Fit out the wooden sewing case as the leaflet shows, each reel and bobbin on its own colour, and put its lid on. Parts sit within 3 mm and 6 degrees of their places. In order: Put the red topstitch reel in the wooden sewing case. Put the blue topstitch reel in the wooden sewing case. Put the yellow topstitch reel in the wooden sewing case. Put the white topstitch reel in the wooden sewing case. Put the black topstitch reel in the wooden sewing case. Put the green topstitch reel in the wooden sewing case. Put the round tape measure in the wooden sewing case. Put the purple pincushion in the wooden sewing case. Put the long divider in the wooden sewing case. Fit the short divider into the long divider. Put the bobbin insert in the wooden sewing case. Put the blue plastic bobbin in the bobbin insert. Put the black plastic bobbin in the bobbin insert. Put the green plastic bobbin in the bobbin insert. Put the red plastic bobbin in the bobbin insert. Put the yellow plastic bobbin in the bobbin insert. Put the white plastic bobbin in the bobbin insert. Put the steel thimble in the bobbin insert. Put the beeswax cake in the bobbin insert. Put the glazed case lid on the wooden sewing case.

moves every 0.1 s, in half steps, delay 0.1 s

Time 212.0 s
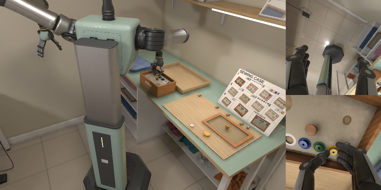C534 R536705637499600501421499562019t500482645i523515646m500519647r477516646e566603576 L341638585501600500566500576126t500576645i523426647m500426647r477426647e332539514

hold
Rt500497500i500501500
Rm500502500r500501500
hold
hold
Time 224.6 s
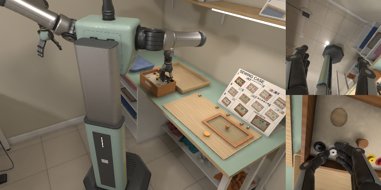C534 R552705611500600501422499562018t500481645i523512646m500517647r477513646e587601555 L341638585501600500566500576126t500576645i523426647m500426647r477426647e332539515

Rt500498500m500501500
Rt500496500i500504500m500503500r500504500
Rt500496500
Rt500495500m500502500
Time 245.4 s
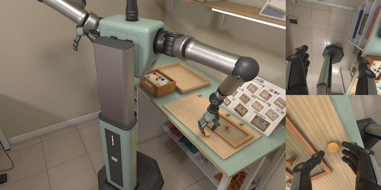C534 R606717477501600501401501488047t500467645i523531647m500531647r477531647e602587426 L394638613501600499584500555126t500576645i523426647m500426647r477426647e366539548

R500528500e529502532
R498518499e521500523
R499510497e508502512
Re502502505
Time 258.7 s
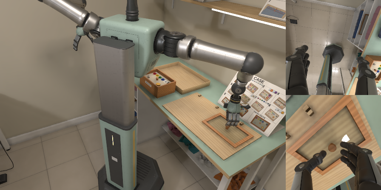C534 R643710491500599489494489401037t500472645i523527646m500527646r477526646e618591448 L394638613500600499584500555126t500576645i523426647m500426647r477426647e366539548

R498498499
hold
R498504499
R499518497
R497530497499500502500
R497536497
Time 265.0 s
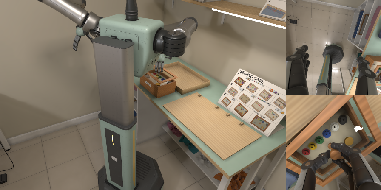C534 R536687617499599488494488401013t500488643i523503644m500518647r477502644e575584570 L394638613501600499584500555126t500576645i523426647m500426647r477426647e366539548

hold
hold
Rt500508497m500482493
hold
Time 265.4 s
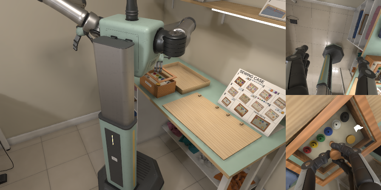C534 R534687618499599489494489401013t500488643i523503644m500518647r477502644e573584571 L394638613501600499584500555126t500576645i523426647m500426647r477426647e366539548

hold
R501496496
R502496494
hold
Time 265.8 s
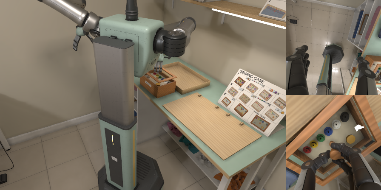C534 R534687618499599489494489401013t500487644i523502644m500518647r477502644e573584571 L394638613501600499584500555126t500576645i523426647m500426647r477426647e366539548

hold
hold
R498512499501502498500
R496526499500502496500
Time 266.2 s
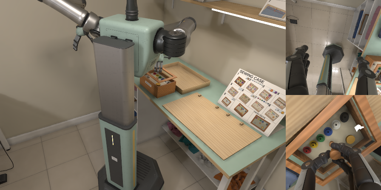C534 R535687618499599489494489401013t500487644i523502643m500518647r477502644e573584570 L394638613501600499584500555126t500576645i523426647m500426647r477426647e366539548

R497528497
R497520497501502498500
R499512497
R501508496500500500500
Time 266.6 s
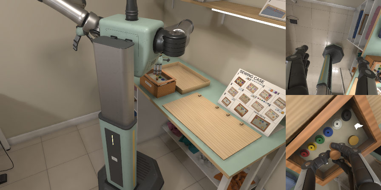C534 R534693618501599489493489401013t500487644i523502643m500518647r477502644e570588572 L394638613501600499584500555126t500576645i523426647m500426647r477426647e366539548

R501506496
R501508496
R501508498
R499506497
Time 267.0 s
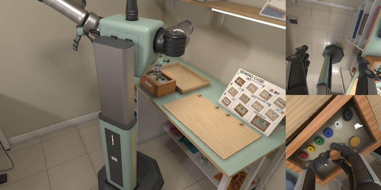C534 R534696618501599488493489401013t500487644i523502643m500518647r477502644e569589572 L394638613501600499584500555126t500576645i523426647m500426647r477426647e366539548

hold
R501498496
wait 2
R500500494t500504499m500491497
R501500492t500499500m500499500
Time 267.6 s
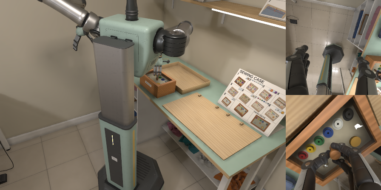C534 R534697618501599489493489401013t500487644i523502643m500518647r477502644e569590572 L394638613501600499584500555126t500576645i523426647m500426647r477426647e366539548

Ri500501500m500501500r500501500
hold
R500500494t500499500i500502500m500501500r500502500
Rt500499500i500503500m500501500r500502500
Rt500495500i500507500m500505499r500506500
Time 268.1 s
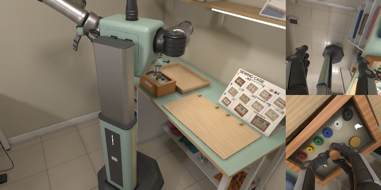C534 R534697618501599489493489401016t500485644i523503643m500519647r477503644e570590572 L394638613501600499584500555126t500576645i523426647m500426647r477426647e366539548

Rt500489501i500516502m500508500r500515502
Rt500484501i500519503m500509500r500519503
Rt500483501m500505500r500516502
Rt500484501m500501500
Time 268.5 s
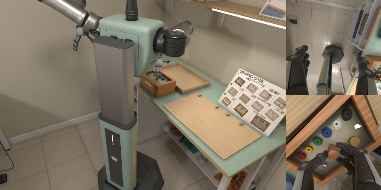C534 R534696617501599488493489401031t500478644i523519645m500526647r477517646e570590571 L394638613501600499584500555126t500576645i523426647m500426647r477426647e366539548

R502498501t500487501
R502482501t500489502m500498500
R503460499t500488501i500505500m500502499r500506500
R502432494502500501500t500494500i500509500m500506499r500509500
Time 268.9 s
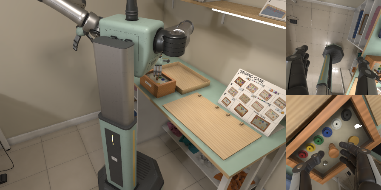C534 R534694618501599489493489401044t500465645i523524646m500526647r477524646e570589571 L394638613501600499584500555126t500576645i523426647m500426647r477426647e366539548

R500412489506500500500t500496500i500511500m500510500r500511500
R501408475513500500500t500496500i500512500m500511500r500512500e543424476
R503416463516500502500t500496500i500510500m500510500r500510500e551418466
R503438463512500502500t500498500m500506500
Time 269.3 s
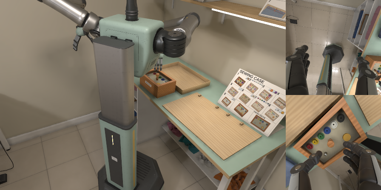C534 R534678616501600494493494400057t500460645i523534646m500534647r477534646e577577568 L394638613501600499584500555126t500576645i523426647m500426647r477426647e366539548

R502464471506500502500t500499500
R502484484
hold
hold
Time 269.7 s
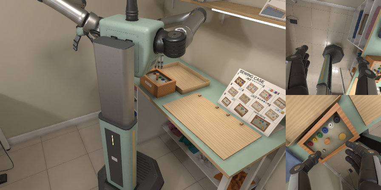C534 R534669610500600500493500400064t500458645i523540646m500540646r477540646e584569563 L394638613501600499584500555126t500576645i523426647m500426647r477426647e366539548

hold
hold
hold
hold
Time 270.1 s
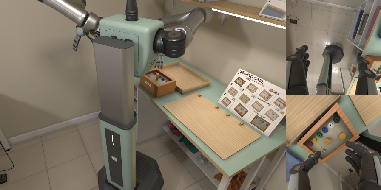C534 R534669610500600500493500400064t500458645i523540646m500540646r477540646e584569563 L394638613501600499584500555126t500576645i523426647m500426647r477426647e366539548

R501500496
hold
hold
hold
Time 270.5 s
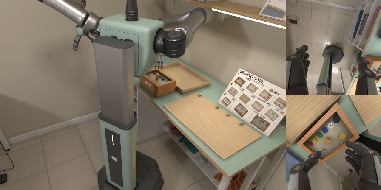C534 R534669610500600500493500400064t500458645i523540646m500540646r477540646e584569563 L394638613501600499584500555126t500576645i523426647m500426647r477426647e366539548

hold
hold
hold
hold
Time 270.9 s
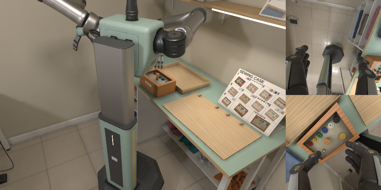C534 R534669610500600500493500400064t500458645i523540646m500540646r477540646e584569563 L394638613501600499584500555126t500576645i523426647m500426647r477426647e366539548

hold
hold
hold
hold
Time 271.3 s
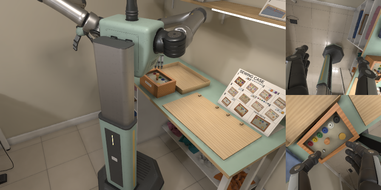C534 R534669610500600500493500400064t500458645i523540646m500540646r477540646e584569563 L394638613501600499584500555126t500576645i523426647m500426647r477426647e366539548

done
